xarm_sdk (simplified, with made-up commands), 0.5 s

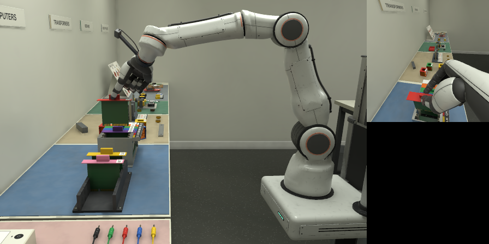R 721 -247 280, 59 -8 -81, -14 -99 -1, 0, tips 21 53 176, 23 79 178, 10 64 90, -14 60 80, -31 59 73. Camera 566 961 492, -8 -96 -26, -100 8 2
arm.set_servo_cartesian([721.5, -247.4, 280.1, -179.3, -36.3, -8.6])
arm.set_gripper_position(0)
arm.move_thumb(21.4, 52.9, 176.1)
arm.move_index(22.9, 78.6, 177.9)
arm.move_middle(9.5, 63.9, 89.6)
arm.move_ring(-14.0, 60.0, 79.7)
arm.move_little(-30.8, 59.1, 72.6)

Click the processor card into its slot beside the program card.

arm.set_servo_cartesian([720.6, -266.6, 257.4, -179.8, -36.7, -8.6])
arm.move_thumb(22.8, 66.6, 171.6)
arm.move_index(24.9, 65.3, 173.0)
arm.move_middle(9.4, 63.2, 89.7)
arm.move_ring(-14.2, 60.4, 79.3)
arm.move_little(-30.2, 58.9, 73.1)
